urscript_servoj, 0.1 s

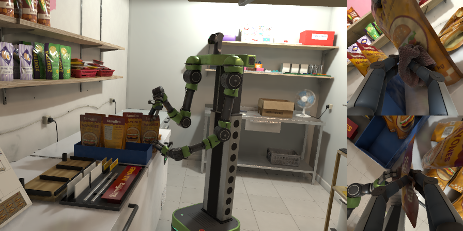R joints 6 2 139 48 -114 104, 468 -178 1089, 41 1 -91, 3 -100 0, 0, tips 0 3 141, 12 10 152, -12 11 149. L joints -22 -1 71 88 -62 -65, 474 -126 920, 49 -81 33, -47 -56 -68, 0, tips 0 11 145, 12 -7 147, -12 -6 147. Torso joints 680. Base. Camera 1458 1575 1477, -55 -82 -17, -83 55 6
servoj([0.1039, 0.0414, 2.4250, 0.8365, -1.9833, 1.8191]) # right
rq_move(255) # right
set_thumb([0.000, 0.003, 0.141]) # right
set_index([0.012, 0.010, 0.152]) # right
set_middle([-0.012, 0.011, 0.149]) # right
servoj([-0.3816, -0.0184, 1.2447, 1.5390, -1.0808, -1.1327]) # left
rq_move(255) # left
set_thumb([0.000, 0.011, 0.145]) # left
set_index([0.012, -0.007, 0.147]) # left
set_middle([-0.012, -0.006, 0.147]) # left
set_torso([0.680])
set_base([0.000, 0.000, 0.0000])

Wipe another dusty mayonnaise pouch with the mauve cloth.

servoj([0.1042, 0.0422, 2.4265, 0.8386, -1.9845, 1.8196]) # right
set_thumb([0.000, 0.010, 0.137]) # right
set_index([0.012, -0.012, 0.140]) # right
set_middle([-0.012, -0.013, 0.139]) # right
servoj([-0.3969, -0.0339, 1.4346, 1.4459, -1.1050, -0.9370]) # left
set_thumb([0.000, -0.010, 0.134]) # left
set_index([0.012, 0.013, 0.137]) # left
set_middle([-0.012, 0.013, 0.138]) # left
set_base([0.000, 0.000, -0.0002])
